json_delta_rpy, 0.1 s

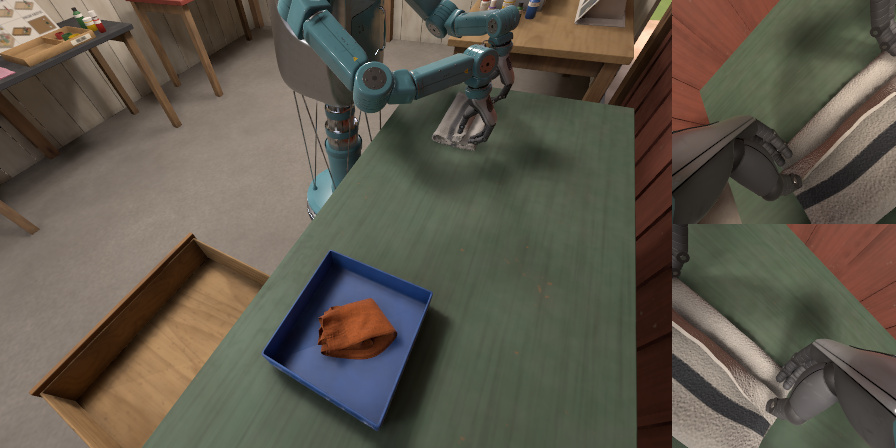R 535 -116 836, -41 0 -91, 91 0 -41, 26, tips 15 26 124, 21 68 125, 4 67 125. L 531 115 837, -41 0 -91, -91 1 41, 25, tips 15 -27 124, 21 -68 126, 4 -66 125. Base. Camera 657 -988 1437, -39 50 -77, 85 51 -10

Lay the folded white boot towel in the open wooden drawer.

{"right": {"position": {"x": 7.3, "y": -0.2, "z": -0.9}, "rotation": {"roll": 0.1, "pitch": -3.2, "yaw": 0.0}}, "left": {"position": {"x": 7.3, "y": 0.0, "z": -0.6}, "rotation": {"roll": -0.2, "pitch": -3.1, "yaw": 0.0}, "grip": 0.27}}
